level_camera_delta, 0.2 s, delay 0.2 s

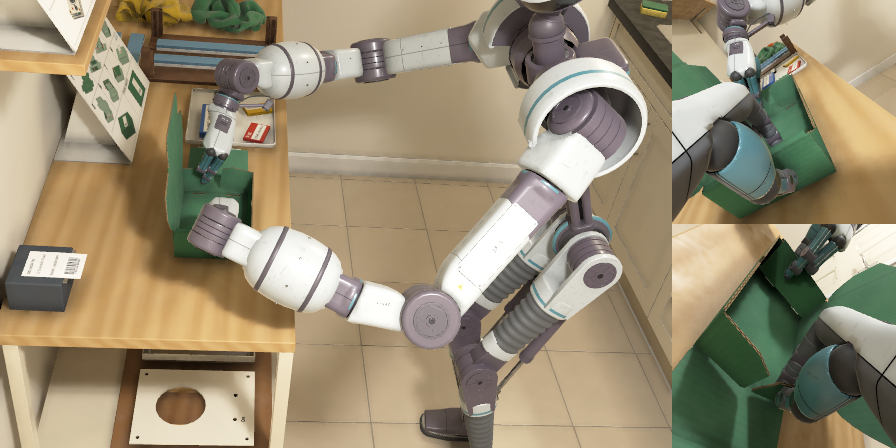R -189 1195 1694, -34 94 -2, -3 -3 -100, 0, tips 17 50 152, 25 65 155, 9 56 79. L -117 1193 1445, -3 95 31, 9 31 -95, 9, tips 22 -43 153, 22 -91 155, 9 -55 91. Base. Camera 1246, 7 61 79, 99 -11 0

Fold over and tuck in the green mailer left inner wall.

R499501500500500500500t507533485i506466482m500500500 L501507500499500499491t503474490i504528493m500500496 B500500500
